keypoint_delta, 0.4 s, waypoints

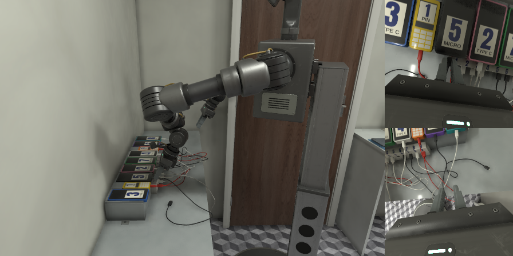R 34 517 1466, -50 86 -6, -12 0 99, 22. L -160 606 1048, -49 87 0, -1 0 100, 11. Base. Camera 1502, 0 34 94, 100 0 0

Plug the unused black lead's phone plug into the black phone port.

R498501500501499500501499500 L493501501498498487499498509 B500500500
